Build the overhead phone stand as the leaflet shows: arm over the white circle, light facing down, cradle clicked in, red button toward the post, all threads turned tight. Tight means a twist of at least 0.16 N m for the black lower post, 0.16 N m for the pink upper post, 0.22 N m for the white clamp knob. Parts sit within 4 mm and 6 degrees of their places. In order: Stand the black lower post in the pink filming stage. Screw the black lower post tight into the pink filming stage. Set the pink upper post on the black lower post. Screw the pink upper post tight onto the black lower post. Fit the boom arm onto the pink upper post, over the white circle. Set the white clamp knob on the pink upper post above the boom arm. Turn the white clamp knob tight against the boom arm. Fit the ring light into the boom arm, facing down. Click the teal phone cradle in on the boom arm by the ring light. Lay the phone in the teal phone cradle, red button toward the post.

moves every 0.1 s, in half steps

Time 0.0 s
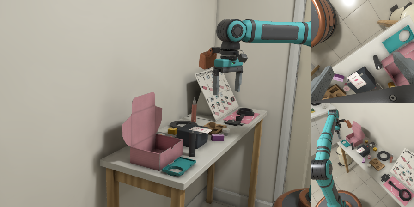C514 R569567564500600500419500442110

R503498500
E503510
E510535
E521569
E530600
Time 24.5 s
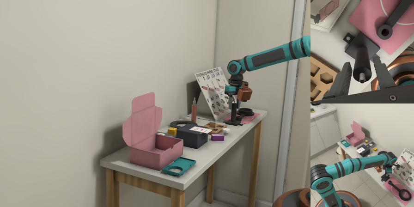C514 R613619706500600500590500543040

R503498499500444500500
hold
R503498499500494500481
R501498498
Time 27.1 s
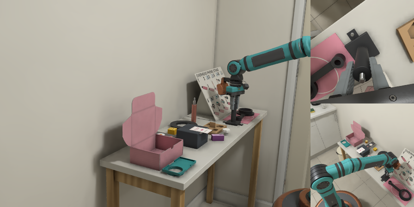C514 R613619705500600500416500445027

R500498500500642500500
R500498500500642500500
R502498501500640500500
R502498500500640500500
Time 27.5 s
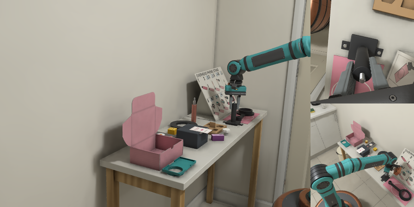C514 R613619705500600500401500511027

R502498500500640500500
R502498499500642500500
R501498502500642500500
R501498502500642500500
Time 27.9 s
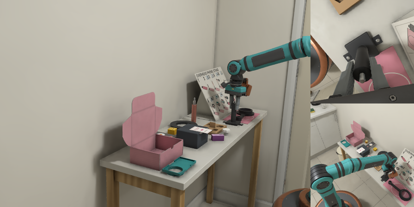C514 R613619705500600500444500583027

R502498501500640500500
R502498501501640498500
R502498501501642498500
R502498500500634500500
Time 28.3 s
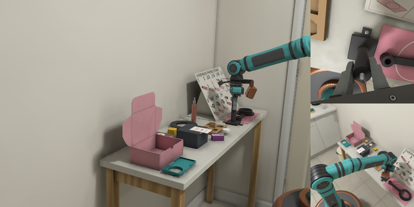C514 R613619705500600500519500598027

R502498500500598500500
R502498499500556500513
hold
hold
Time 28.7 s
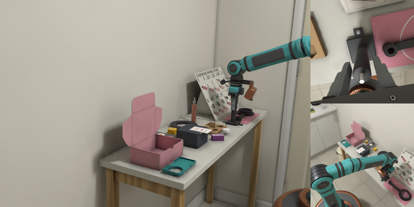C514 R613619706500600500550500586040

hold
R502498499500492500500
R502498499500458500500
R502498499500420500500
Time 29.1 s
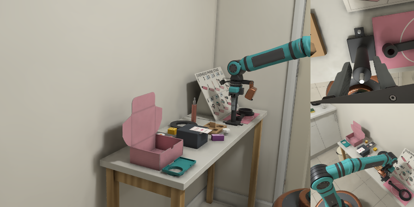C514 R613619706500600500541500591040

R502496499500388500500
R502496499500374500500
R502498500500370500500
R502498498500368500500
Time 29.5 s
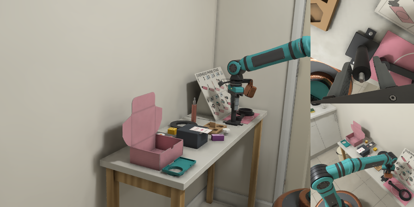C514 R613619706500600500475500597040

R500498498502368500500
R501498498502368501500
R501498498502368501500
R501498498500368500500
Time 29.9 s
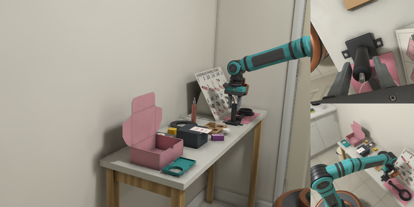C514 R613619705500600500417500555040

R502498499500368500500
R502498499500368500500
R502498499500368500500
R502498500500374500500
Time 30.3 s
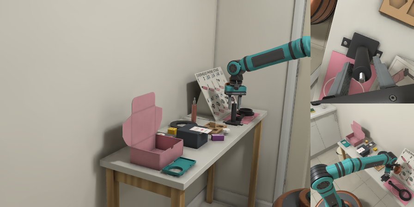C514 R613619705500600500401500486040

R502496500500408502500
hold
hold
R501498498500496500481
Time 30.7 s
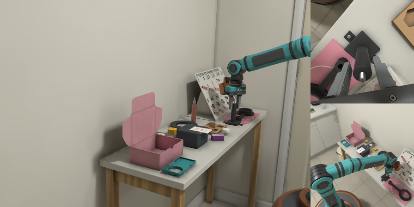C514 R613619706500600500410500456040

hold
hold
hold
R503498499500508500500
R503498499500542500490
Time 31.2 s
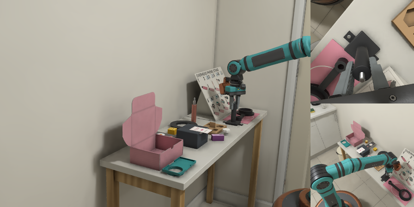C514 R613619706500600500409500458027

R503498499500582500500
R503498499500614500500
R502498499500628500500
R502498498500632500500
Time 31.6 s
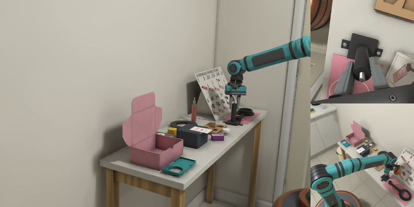C514 R613619706500600500401500515027

R502498498500632500500
R501498498500634500500
R502498499500634500500
R500498500500634500500
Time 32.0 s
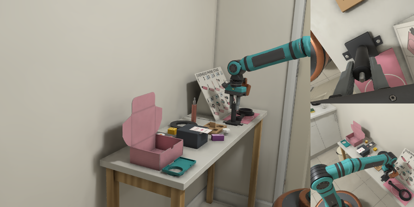C514 R613619705500600500437500578027

R500498500500628500500
R500498500500594500500
hold
R500498500500522500500
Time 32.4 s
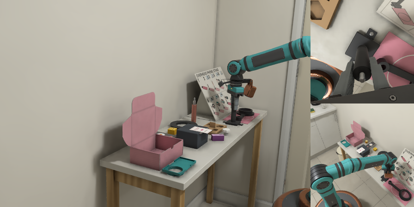C514 R613619705500600500481500598027

hold
hold
hold
R502498500500528500500
R502498500500552500500
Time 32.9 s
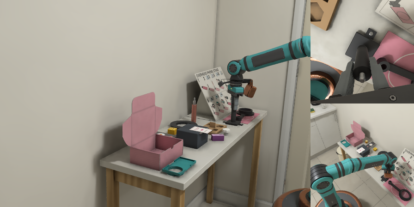C514 R613619705500600500484500599027

R500498500500552500500
R500498500
R500498500500516500500
hold
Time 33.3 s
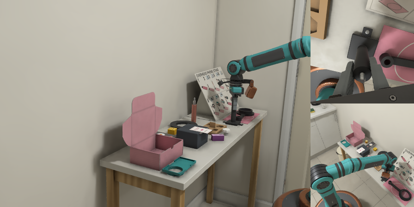C514 R613619705500600500506500600027

hold
hold
R502498500500502500519
hold
